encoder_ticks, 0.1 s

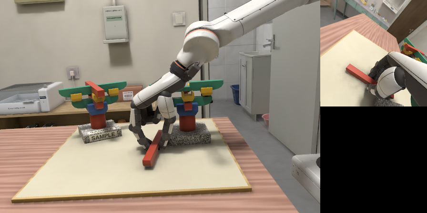R joints -7 3 111 -29 37 22, 640 57 40, 0 0 -100, 98 -18 0, 18, tips 21 45 177, 34 84 179, 9 85 178, -14 57 94, -30 55 85. Torso joints 383. Base. Camera 611 768 324, 1 -97 -25, -100 1 -6
1964,2079,3312,1715,2469,2296,18,21,45,177,34,84,179,9,85,178,-14,57,94,-30,55,85,383,0,0,2048

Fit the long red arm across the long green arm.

1964,2080,3312,1715,2468,2297,2,22,55,174,33,83,178,9,80,177,-14,57,92,-30,56,83,383,0,0,2048
